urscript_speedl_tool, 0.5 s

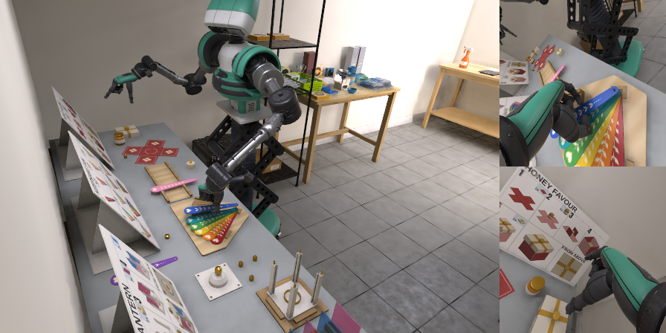R -594 539 1553, -28 95 -12, -84 -30 -45, 72, tips 15 -12 123, 15 106 124, 6 44 75, -10 40 67, -21 39 59. L -81 711 951, -2 100 -2, 29 -1 -96, 12, tips 17 -27 107, 18 -65 108, 7 -44 63, -10 -42 56, -22 -41 51. Base. Camera 747, 3 49 87, 100 -6 0

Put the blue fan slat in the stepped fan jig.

speedl(in_tool([0.000, 0.000, 0.000, 0.00, 0.00, 0.00]), a=5) # right
rq_move(65) # right
set_thumb([0.000, 0.000, 0.000]) # right
set_index([0.000, 0.000, 0.000]) # right
set_middle([0.000, 0.000, 0.000]) # right
set_ring([0.000, 0.000, 0.000]) # right
set_little([0.000, 0.000, 0.000]) # right
speedl(in_tool([0.000, -0.001, 0.007, -0.01, 0.01, 0.00]), a=5) # left
rq_move(255) # left
set_thumb([0.000, 0.000, 0.000]) # left
set_index([0.000, 0.000, 0.000]) # left
set_middle([0.000, 0.000, 0.000]) # left
set_ring([0.000, 0.000, 0.000]) # left
set_little([0.000, 0.000, 0.000]) # left
set_base([0.000, 0.000, 0.000])
